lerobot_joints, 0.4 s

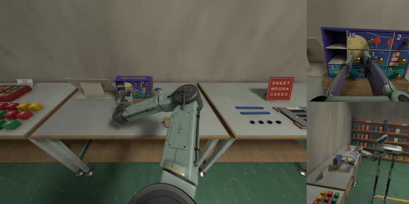R joints 14 105 -115 114 1 -85 -63, 823 313 148, 98 19 1, 19 -98 4, 26. Torso joints 617. Base. Head 11 39. Camera 240 17 558, 76 15 -63, 20 -98 0
{"j1.pos": 13.9, "j2.pos": 105.2, "j3.pos": -115.2, "j4.pos": 113.6, "j5.pos": 1.4, "j6.pos": -85.0, "j7.pos": -63.1, "grip.pos": 22, "t1.pos": 617.2, "forward.pos": 0.0, "left.pos": 0.0, "turn_left.pos": 0.0, "pan.pos": 11.3, "tilt.pos": 38.9}

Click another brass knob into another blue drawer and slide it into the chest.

{"j1.pos": 14.6, "j2.pos": 105.4, "j3.pos": -114.9, "j4.pos": 117.3, "j5.pos": 1.3, "j6.pos": -87.9, "j7.pos": -63.2, "grip.pos": 22, "t1.pos": 617.2, "forward.pos": 0.0, "left.pos": 0.0, "turn_left.pos": 0.0, "pan.pos": 11.2, "tilt.pos": 38.9}
